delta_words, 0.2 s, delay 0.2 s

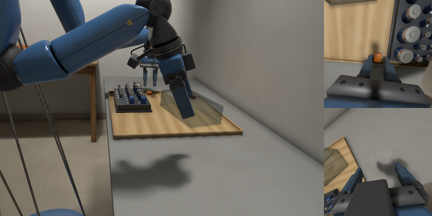R 72 183 590, 41 91 8, -7 12 -99, 94. L -37 284 1171, 2 99 -14, -99 0 -14, 33. Base. Camera 1121, 2 32 95, 100 -7 0

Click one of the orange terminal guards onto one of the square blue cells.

R left 1 L down 4 away 1 tipaway 0 B500500500
